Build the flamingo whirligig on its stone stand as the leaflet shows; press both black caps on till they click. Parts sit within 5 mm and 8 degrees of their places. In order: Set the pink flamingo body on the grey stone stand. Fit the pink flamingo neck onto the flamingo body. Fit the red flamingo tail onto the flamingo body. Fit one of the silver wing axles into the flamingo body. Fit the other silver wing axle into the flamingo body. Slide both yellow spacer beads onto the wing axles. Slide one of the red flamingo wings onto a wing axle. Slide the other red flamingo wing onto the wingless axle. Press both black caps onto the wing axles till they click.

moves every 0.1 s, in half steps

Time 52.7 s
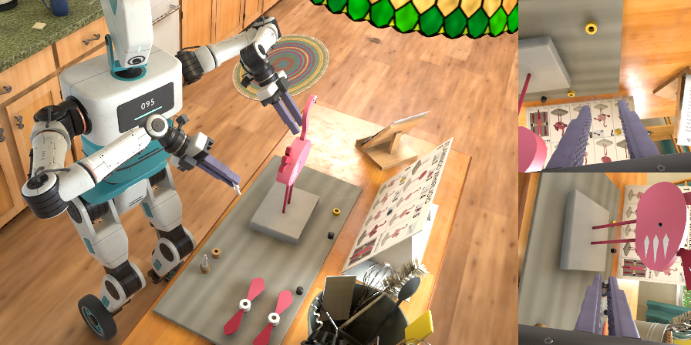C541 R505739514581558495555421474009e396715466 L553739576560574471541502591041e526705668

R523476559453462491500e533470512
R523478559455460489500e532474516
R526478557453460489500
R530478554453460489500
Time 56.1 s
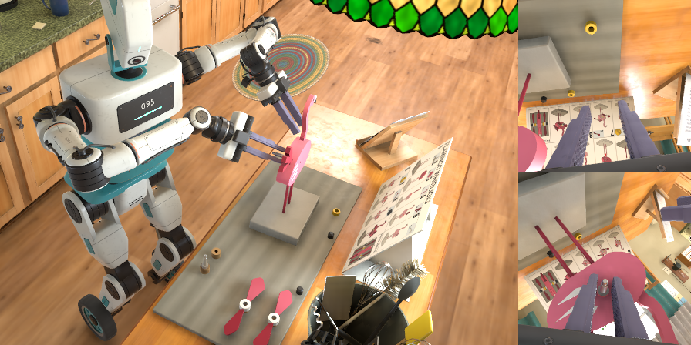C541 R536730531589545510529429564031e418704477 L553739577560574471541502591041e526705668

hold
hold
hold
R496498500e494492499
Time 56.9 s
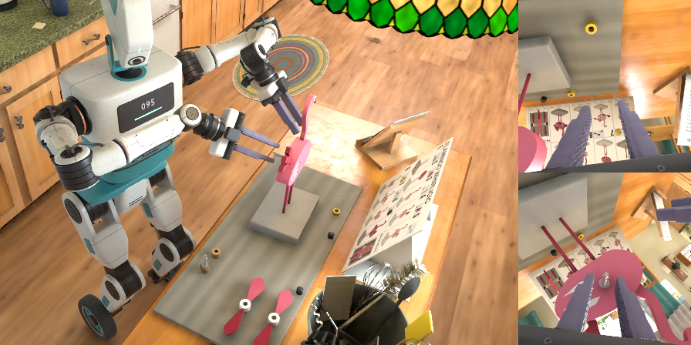C541 R528726530588546510530428563032e413701475 L553739577560574471541502591041e526705668

R420482463532506516500
R419492448546510521500
R430504442554510524500
R443514439557510527508
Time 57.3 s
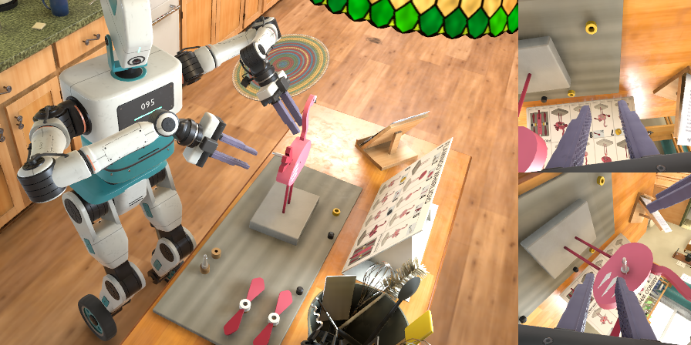C541 R512725518582554521546417533032e396704467 L553739576560574471541502591041e526705668

R451518436557512527500
R455522434557512527500
R459526433557512527500e453540489
R462528431557512527500e460534493
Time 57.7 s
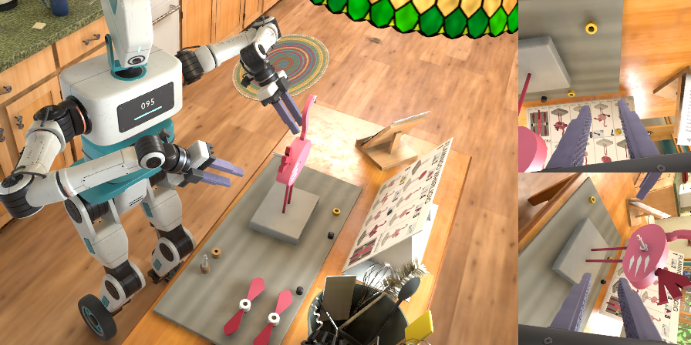C541 R502730504573556538563423492040e384714464 L553739576560574471541502591041e526705668

R463530433555512526500
R467532434555512526500
R469532434556512524500
R469538436555512526500
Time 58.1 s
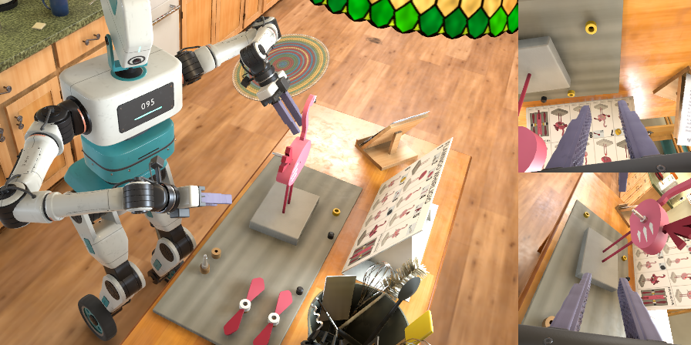C541 R495737489567550555574447458040e378722463 L553739577560574471541502591041e526705668

R471540436555512526500
R475546441555512526500
R476552445556512524500
R479564453550512522500
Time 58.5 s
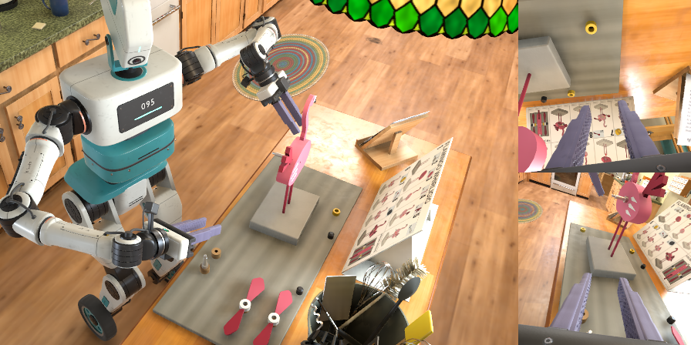C541 R489748476564536568576485436040e379730463 L553739576560574471541502591041e526705668

R484580462540510519500
R491574477527506513500
R497548490
R500522498
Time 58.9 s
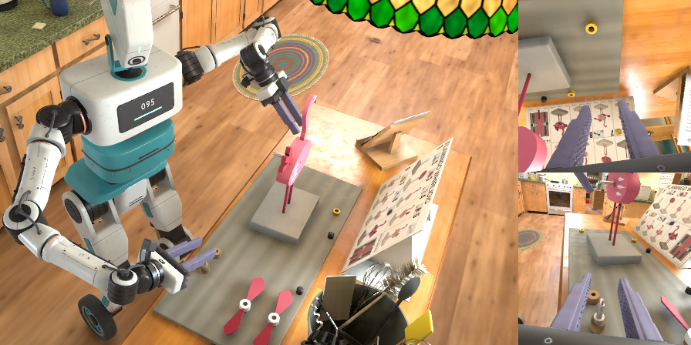C541 R487761472564530571574501433040e381737465 L553739576560574471541502591041e526705668

R500508500
R500502500
hold
hold
R500508500
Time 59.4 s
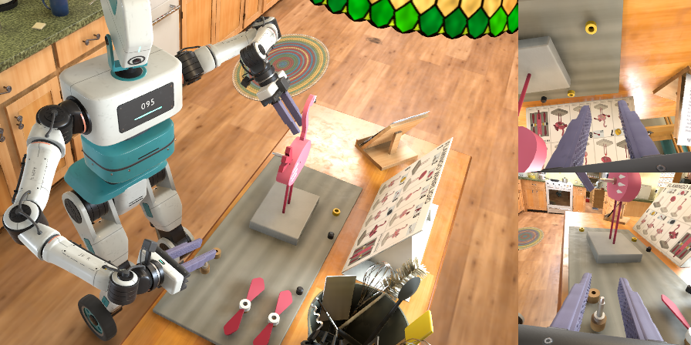C541 R487761472564530571574501432040e381738465 L553739577560574471541502591041e526705668

R500518500
R500530500502500500500
R500538500e508508501
R500540500
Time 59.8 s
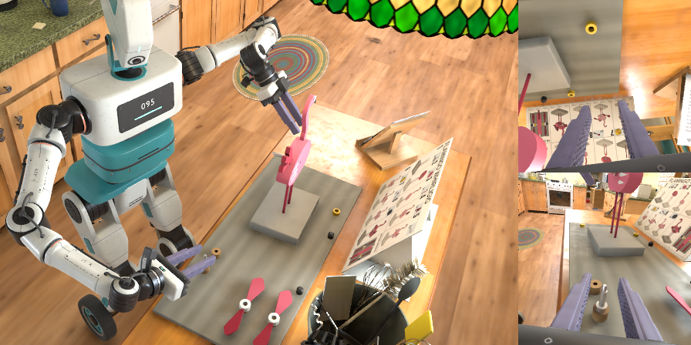C541 R487768472564530571574502433040e382740465 L553739576560574471541502591041e526705668

R500536498
R500528500
R500518500
hold
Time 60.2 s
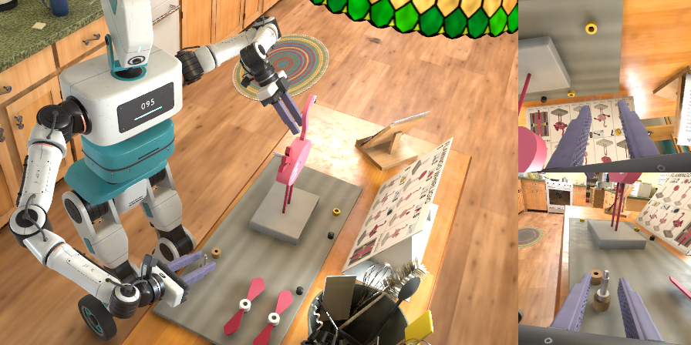C541 R487773472564529571574502433040e383742466 L553739576560574471541502591041e526705668

hold
R500500500500500500460
hold
hold
hold
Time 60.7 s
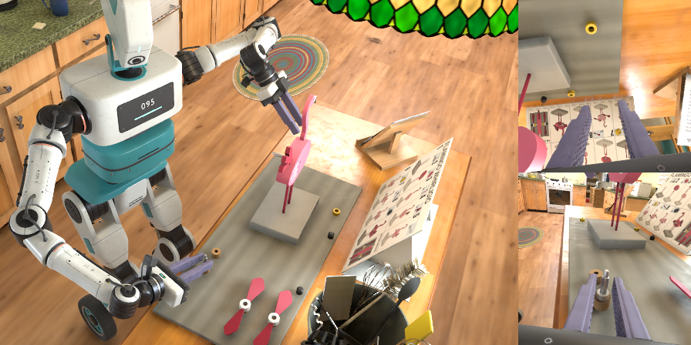C541 R487774472564529571574501433012e383742466 L553739576560574471541502591041e526705668

hold
hold
hold
hold
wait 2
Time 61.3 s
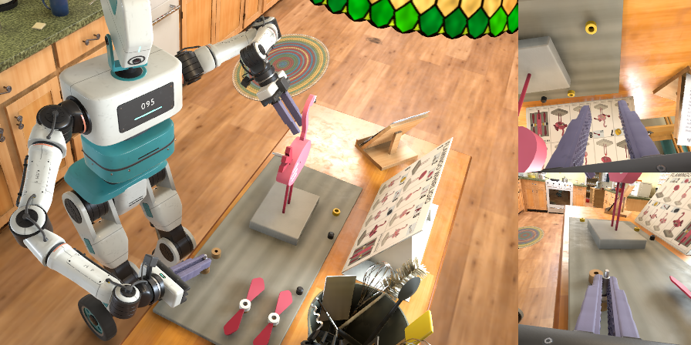C541 R487774472564529571574502433009e383742466 L553739577560574471541502591041e526705668

hold
hold
hold
hold
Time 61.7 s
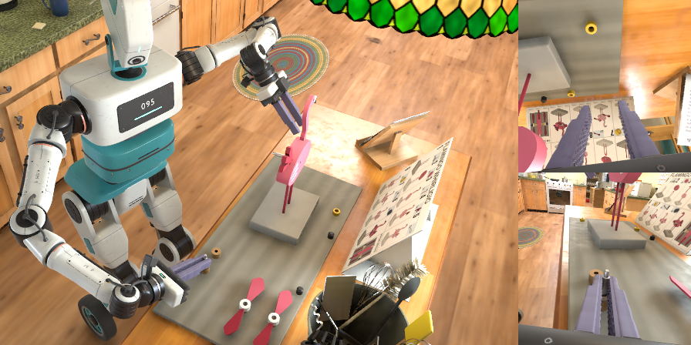C541 R487774472564529571574501433009e383742466 L553739577560574471541502591041e526705668

hold
hold
hold
hold
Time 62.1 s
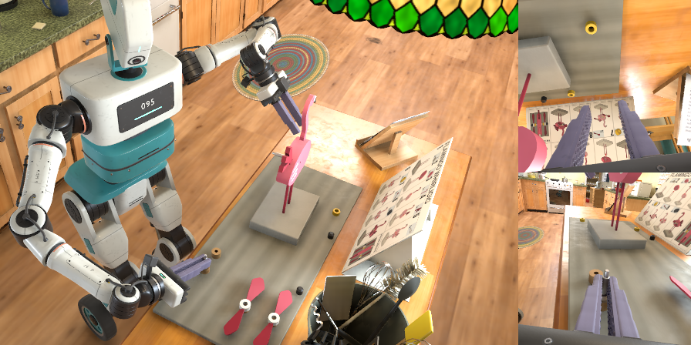C541 R487774472564529571574502433009e383742466 L553739576560574471541502591041e526705668

hold
hold
R500492500
R500480500
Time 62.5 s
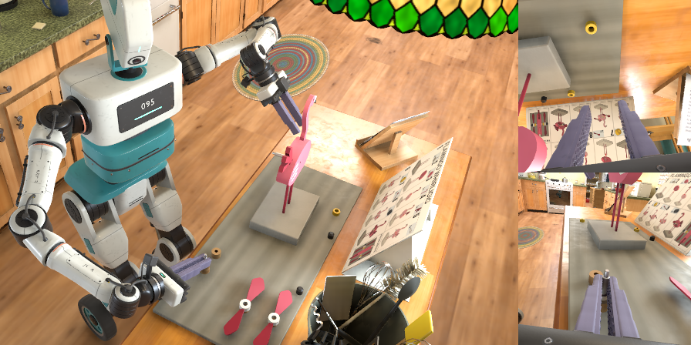C541 R487773472564529571574502432009e382742466 L553739576560574471541502591041e526705668

R500462500
R498448500500502502500
R489434495497512508500
R473422489494526513500
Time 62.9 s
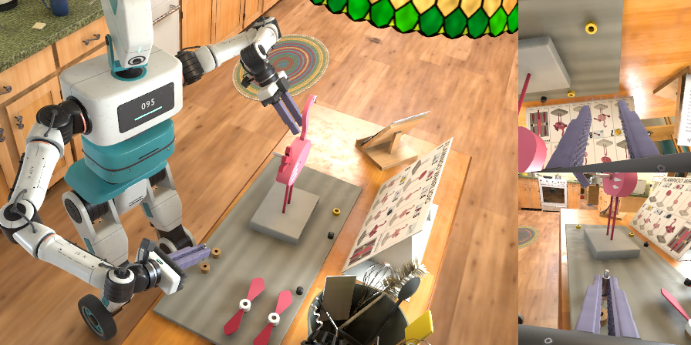C541 R486760471567533566569503428009e378737464 L553739576560574471541502591041e526705668

R450426482492540519500
R430440476491550525500
R418454475491554527500
R412462474491554527500
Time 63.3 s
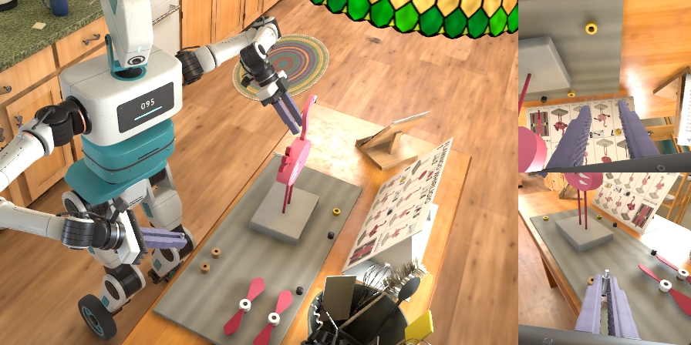C541 R470748466579551534536507407009e351724468 L553739576560574471541502591041e526705668

R408468473491554527500
R404470473491554529500
R405474471491550527500
R408476473491544523500
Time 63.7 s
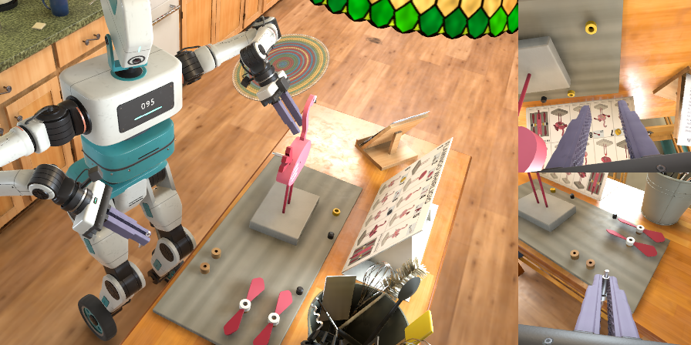C541 R450741459574567498496502400009e332721479 L553739577560574471541502591041e526705668

R430482482496528516500
R455488489499512508500
R478496496502504504500
hold
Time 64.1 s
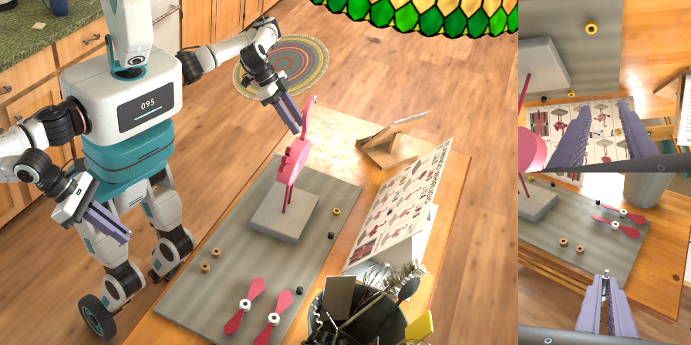C541 R441739457570571490486500401009e327721483 L553739576560574471541502591041e526705668

hold
hold
B500500501
B504500507
B510500520
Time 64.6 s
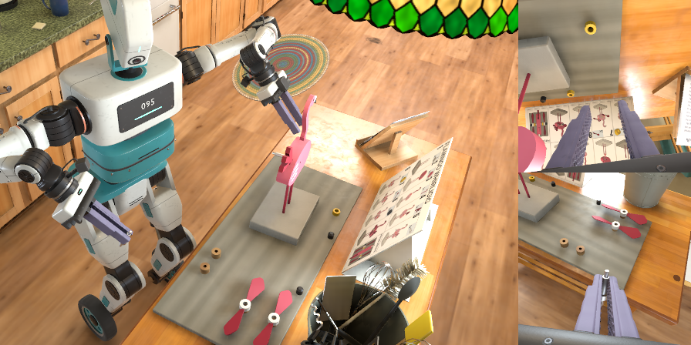C541 R442739457570571491487500401009e329721482 L553739577561574472540502591041e526705668

R504500498 L502502500 B517500535
B523501548
R504500500 B527502558
L502500502 B531502566
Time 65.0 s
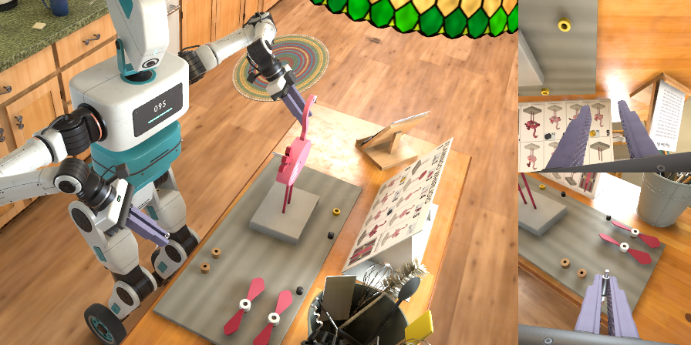C541 R463739457571571499498501400009e352721465 L560739588563574479530502595041e521705678

B534502571
B535502573
B533502571
B531502567
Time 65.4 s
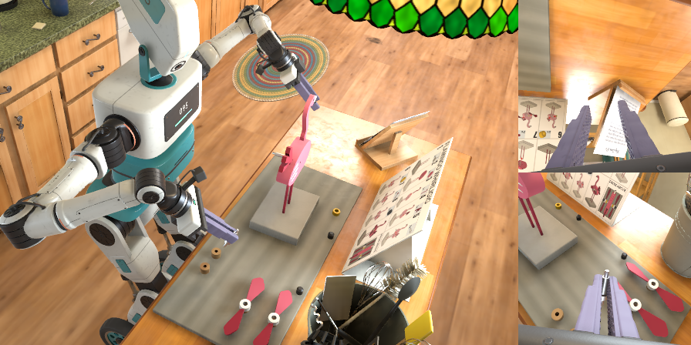C541 R504739462569571514520501402009e394721447 L569739612566574493509502600041e512705691

B528502560
B523502550
B518501537
R496498500 L498500500 B511500523
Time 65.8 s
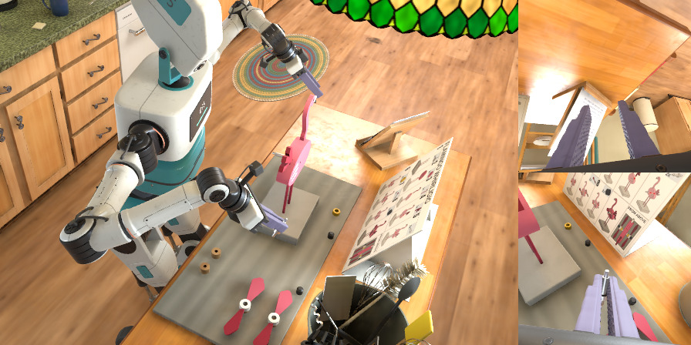C541 R534739473565571526536501407009e425721439 L573739632567574504492502600041e504705699

B504500510
R496500498 L498498496
R496498500
hold
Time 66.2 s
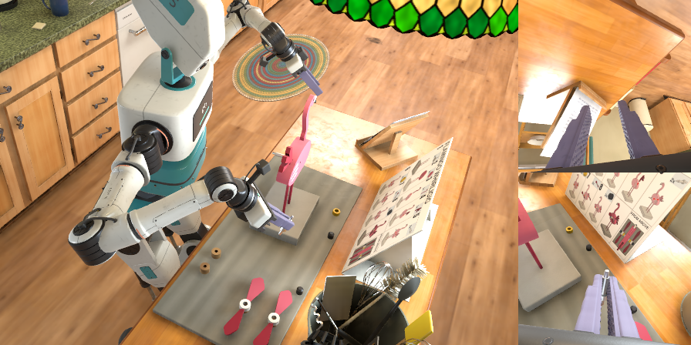C541 R538739475565571527539500408009e428721439 L573739635567574506489502599041e503705700

L502502500
hold
R500500500
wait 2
R509492511
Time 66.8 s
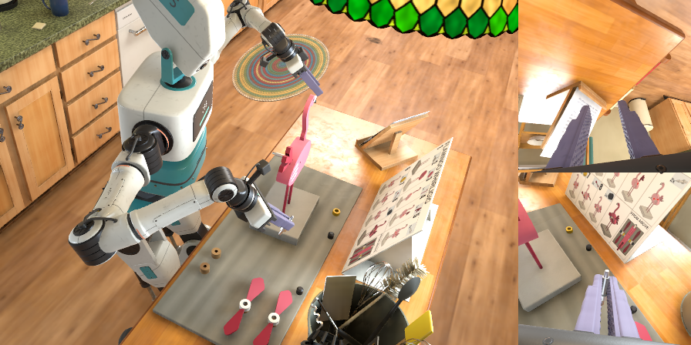C541 R538739475565571528539500408009e428721439 L573739635567574506489502599041e503705700

R521484525502500502500
R539472547507504511500
R553464566516508522500
R554464573524510533500
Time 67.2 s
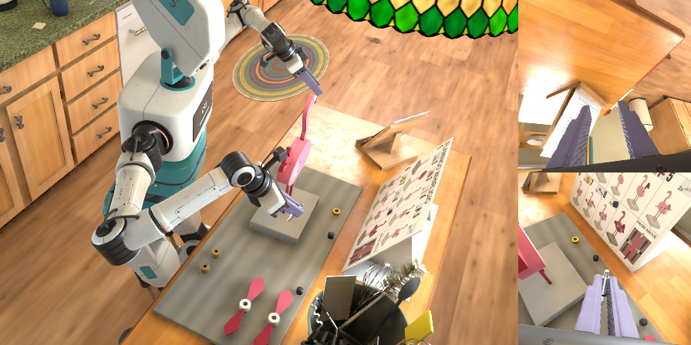C541 R546733485559575530536509407009e445717438 L573739635567574506489502599041e503705700

R546470570531514544500
R537474563535516548500
R531478560535516548500e598464537
R528482558535516548500
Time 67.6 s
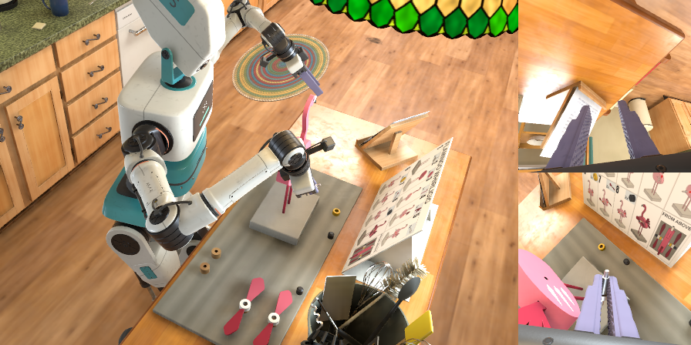C541 R554728498538582543520538410009e471710444 L573739635567574506489502599041e503705700

R524486555537516547500
R520494555537516547500
R514500554535514548500
R510508553531512544500
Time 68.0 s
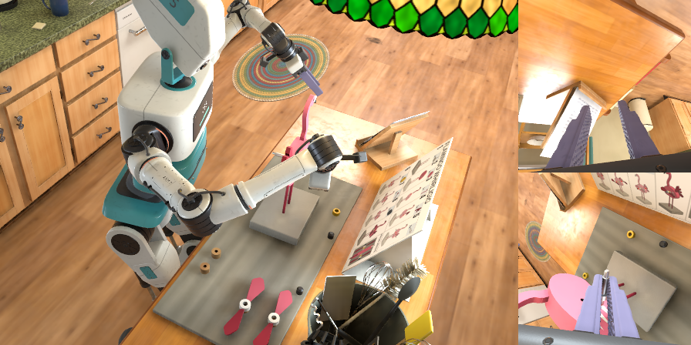C541 R559726511511576564486565425009e486708453 L573739635567574506489502599041e503705700

R508516549526512535500
R504518535516508522500
R500514518
R499506508502500500500
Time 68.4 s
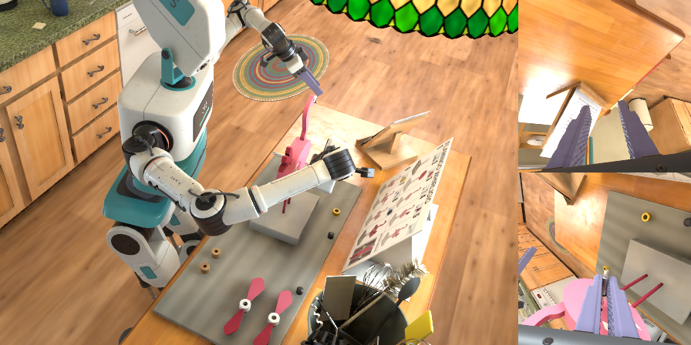C541 R560729519502568573470570435009e490712456 L573739635567574506489502599041e503705700

hold
hold
R500500500
R496500502
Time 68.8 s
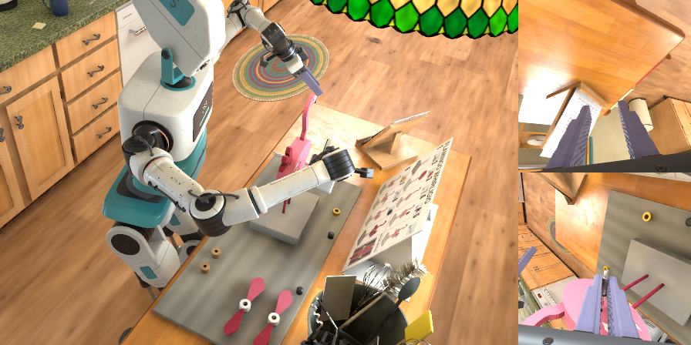C541 R559729520502568573470571436009e490712455 L573739635567574506489502599041e503705700

R492500503
R489500505502502500500
R489500505
R489500505
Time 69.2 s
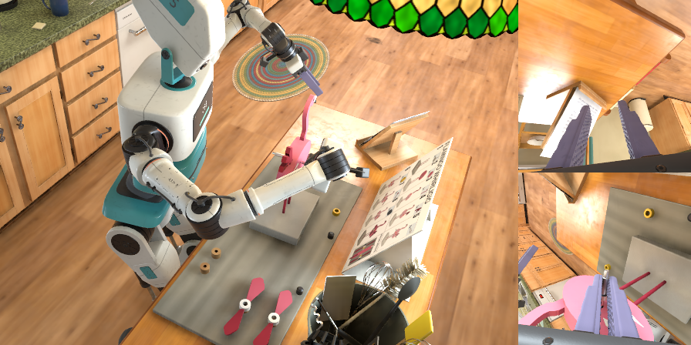C541 R557729521503567574470571436009e488713454 L573739635567574506489502599041e503705700

R489500505
R489500505
R489500505
R489500505
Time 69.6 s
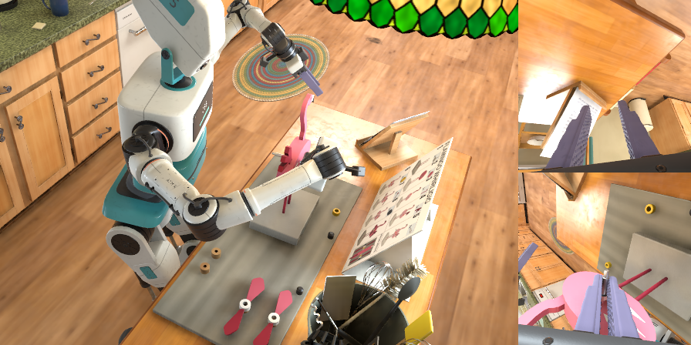C541 R555729522503567574470571436009e487713453 L573739635567574506489502599041e503705700

R489500505
R489500505
R489500505
hold
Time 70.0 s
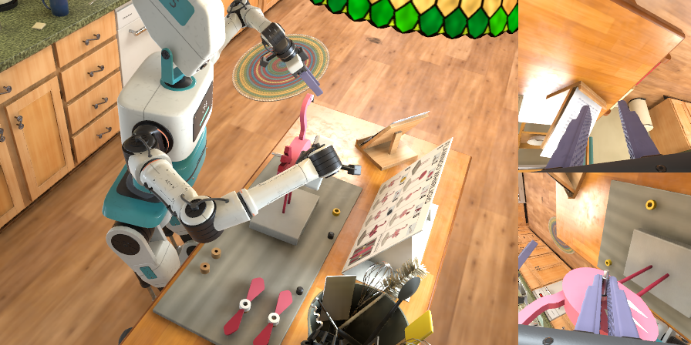C541 R553729523503567574470571436009e485713452 L573739635567574506489502599041e503705700

hold
hold
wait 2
R500500500500500500523
hold
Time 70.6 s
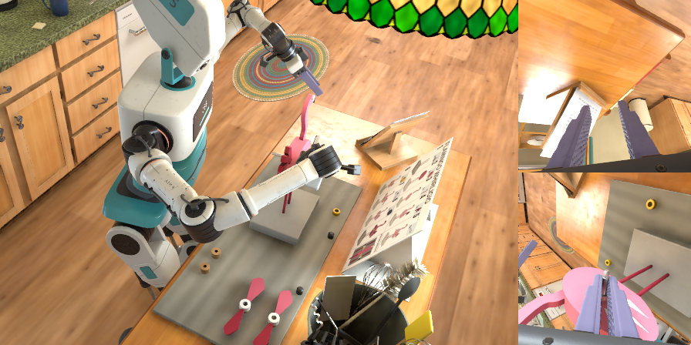C541 R553729523503567574470571436009e485713452 L573739635567574506489502599041e503705700

hold
hold
L498500498
R499494494 L495504487500500502500
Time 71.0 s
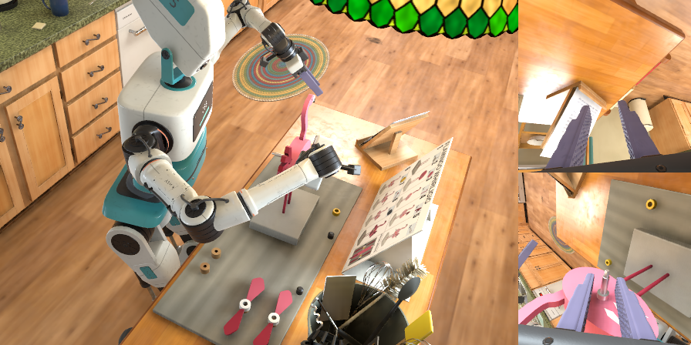C541 R553729523503567574470571436032e485713452 L573739635567574506489502599041e503705700

R502484486 L489510473497498508500
R509464477501496494500 L479518453489494523500
R519446474502492486500 L471524440482490536500
R537434490505484470500 L467524436474488547500
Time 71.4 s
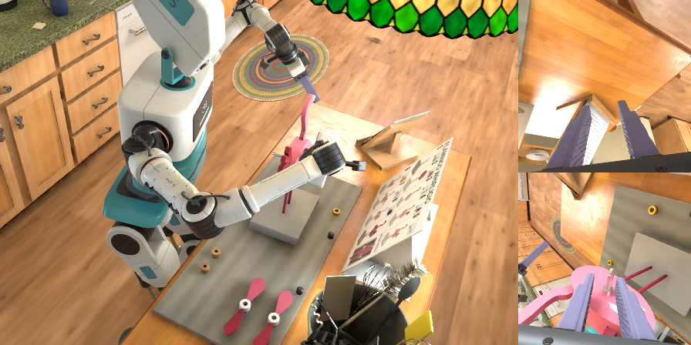C541 R555722518504567574475573436032e487710453 L569743625554584503484507598041e510699694

R553432510507476453500 L465522438472486553512
R558440525508474445500 L465522440472486555500e532486467
R555450530510474445521 L465522438472488555500e532494469
R554458534511474443500 L465520438472486555500e531504471
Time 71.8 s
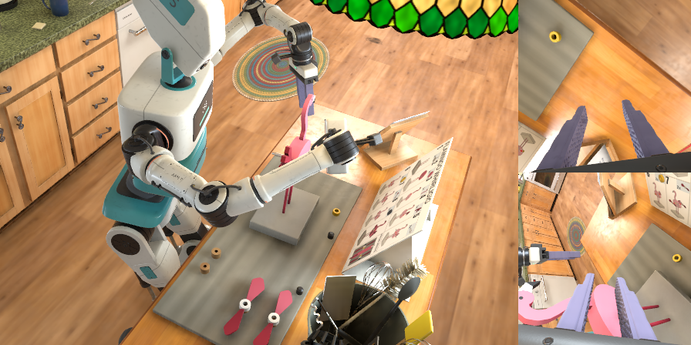C541 R566708522513558580517579440032e494708459 L561747612516598487468517593053e518696686

R560464539509474443500 L467518438472486555500
R563472547509476443500 L467518438472486555500
R566480554509476443500 L467518440472486555500
R570496558509476443500 L467516440472486553500
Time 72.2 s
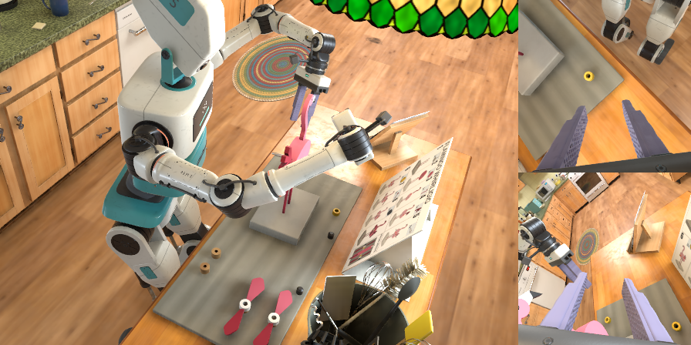C541 R580702532519546587559565453053e502709468 L554751598478592467450519585053e525701681

R570518560507476442500 L469516440472486553500
R560556553505478442500 L470520442472486555500
R546588539505480442500 L472522444472486555500e522550486
R522610515502482448500 L476526447472486553500e520554486
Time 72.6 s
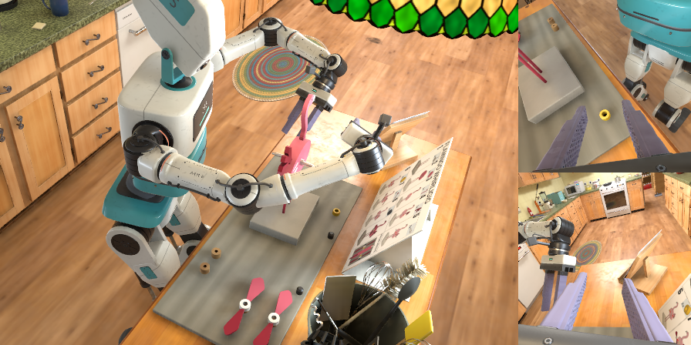C541 R592713544520534592588535468053e510719477 L547755585449567446435512575053e530711677

R501618494499486454500 L479532453474486553500
R486622478496488461500e466580462 L484544464477488546500
R477622469493490471500e464568464 L489550473482490532500
R470620462490494481500 L494542485490494517500
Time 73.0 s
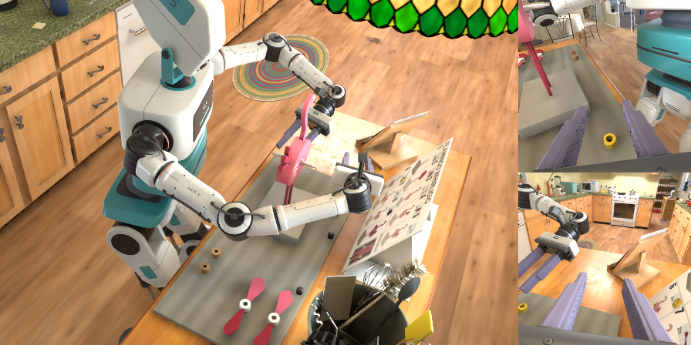C541 R591740540521530593597506476053e504737471 L544764577437537432427501568053e533724674

R468618462489496489500 L496526496
R470608464491496493500
R475594469492498497500 L500504500
R486564482
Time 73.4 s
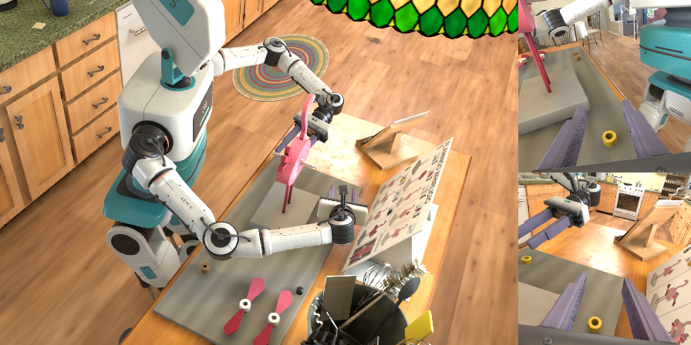C541 R584763533521535591598498478053e496748465 L543768576437534431426500568053e534727674

R495536493
R498514500
hold
hold
hold
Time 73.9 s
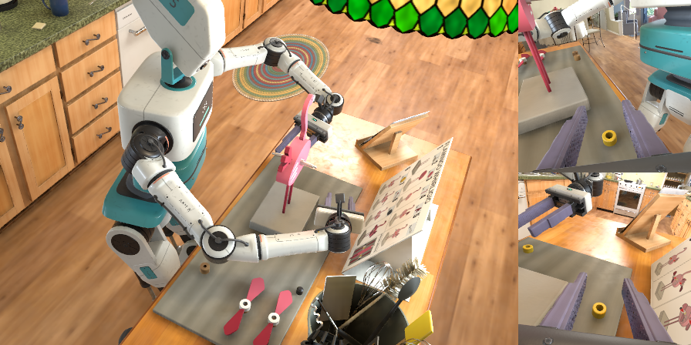C541 R584768532521535591598499478053e495750465 L543768576437535431426500568053e534727674

R500508500 L500508502
R500518500 L500518502e500500498
R500530500500500502500 L500530500500500502500
R500538500 L500538498
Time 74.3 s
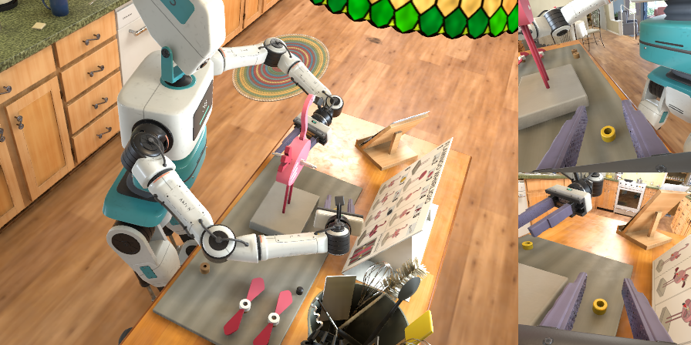C541 R584771532521535591598499478053e495750466 L543771577436534431426500568053e534728673

R500544498 L500542500
R500536498 L502536500
R500526500 L500526500
R500516502 L500516500
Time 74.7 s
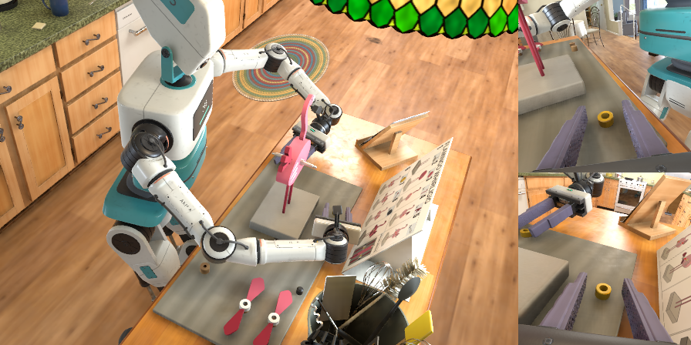C541 R584779531520535591598499478053e495753468 L543779577436534431426500568053e534732671

R500508500 L500508500
hold
hold
R500500500500500500460 L500500500500500500460
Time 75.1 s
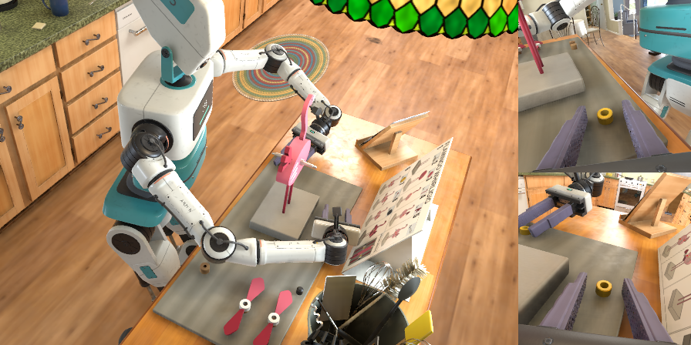C541 R584780531520536591598499478053e495753468 L543780576436534431426500568053e534732671

R500498500500500500460 L500500500500500500460
R500498500500500500460 L500500500500500500460
L500500500500500500460
R500500500500500500460 L500500500500500500477
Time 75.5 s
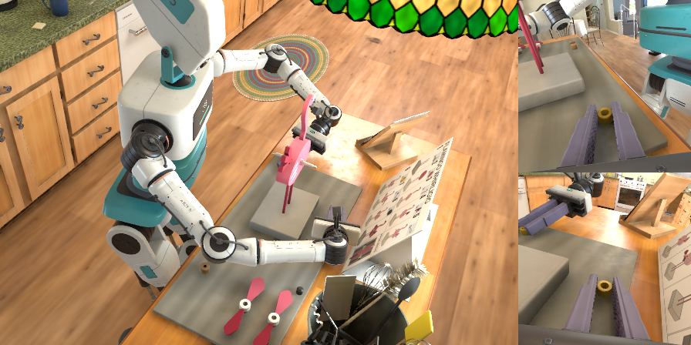C541 R584780532520536591598499478022e495753468 L543780576436534431426500568022e534732671

R500500500500500500478
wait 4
R500492500 L500494500
R500478500502500502500 L500486500
R496456498501502508500 L500472500
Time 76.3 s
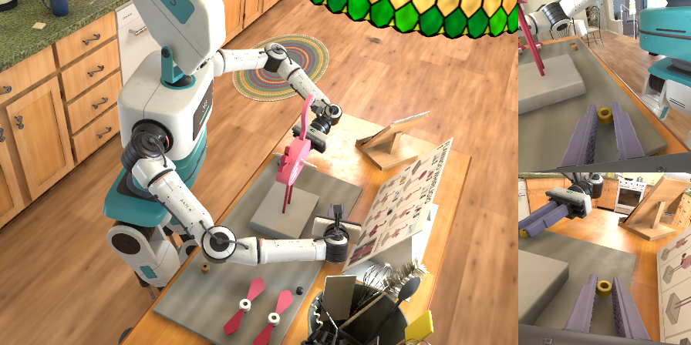C541 R583777531520535591598501478022e495753467 L543778576436534431426499568022e534732672

R494438499504504519500 L498456498500500496500
R493432509510508537500 L493432493496504481500e494454517
R492434519516510552500 L489414489492508465500
R493434527522510555500 L482414480490512450500
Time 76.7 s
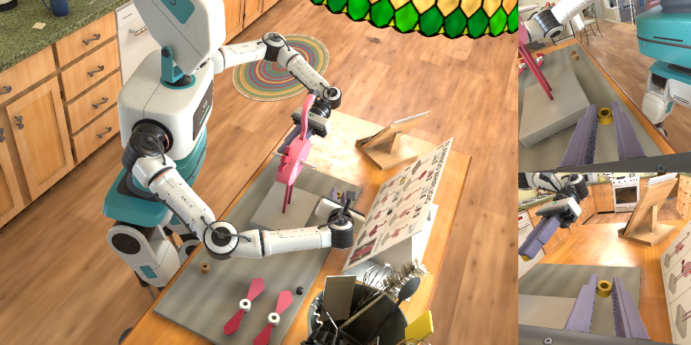C541 R582764533516534593593527474022e496746466 L542765575440541431429512569022e533723675

R496430532528510554500 L477422475488514444500
R498424532534510552500 L475428469488516442500
R498418532538506551500 L474430465489514440500
R496414532543502547500 L470432462487514440500e487448507
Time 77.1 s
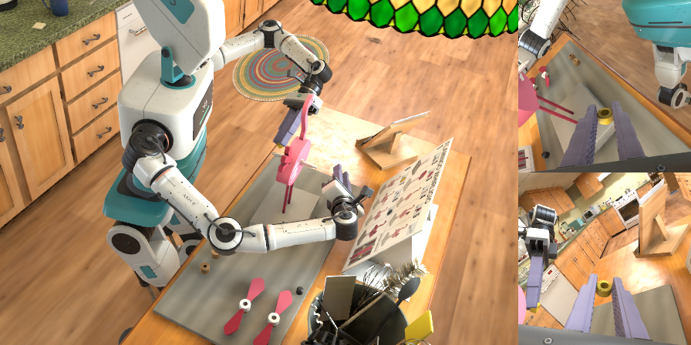C541 R581748540512516598572566480022e499745468 L537749568455559433450545574022e530712678

R493410527545500543500 L468434460487514440500
R490406517548496542500 L467436456487514442500
R484404500548492540500 L467438452487514442500
R471420469550488536500 L468440446487514440500
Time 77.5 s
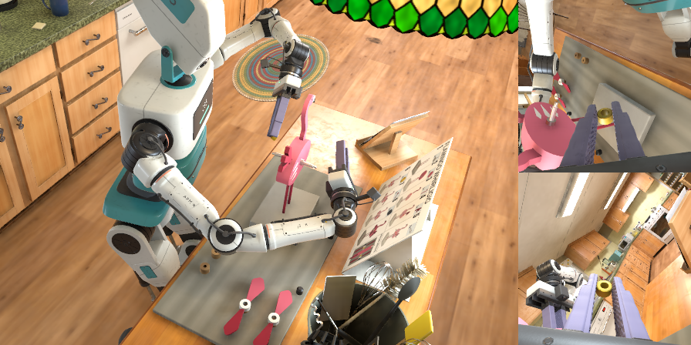C541 R578725543508481598544589514022e499748470 L529733557480569430489569571022e528701678

R459446433550486534500 L467446438489514440500e495434469
R455486404543486529500 L468460426488514442500
R454520392532486520500 L473478416488514446500
R457540404521490510500 L482502426490510463500
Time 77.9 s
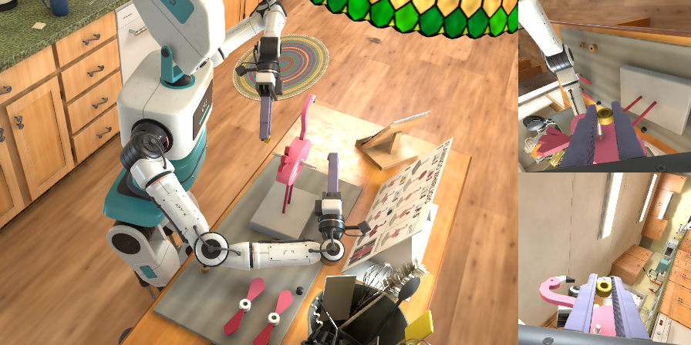C541 R569724523505455589524587543022e491756466 L522726541501567426526571565022e528687668

R464542427510494503500 L492520445494504481500
R480524467502498500500 L500520468
R492506501 L502514484
R497498512 L503506494500500500500
